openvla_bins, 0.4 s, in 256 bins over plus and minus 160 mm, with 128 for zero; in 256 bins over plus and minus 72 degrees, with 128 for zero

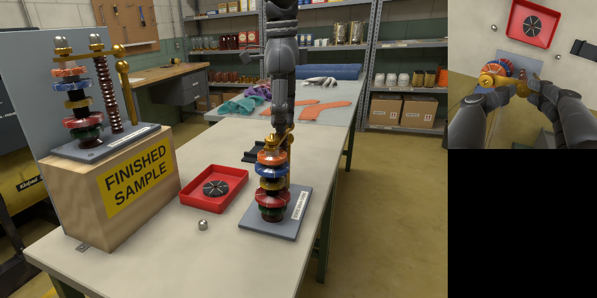R 129 -61 613, 8 91 41, 26 -42 87, 19, tips 0 -22 177, 15 19 177, -15 20 178. Base. Camera 1306, -8 -91 -41

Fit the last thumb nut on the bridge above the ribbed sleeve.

128 128 129 134 195 159 7 128 128 128 128 128 128 128 128 128 128 128 128
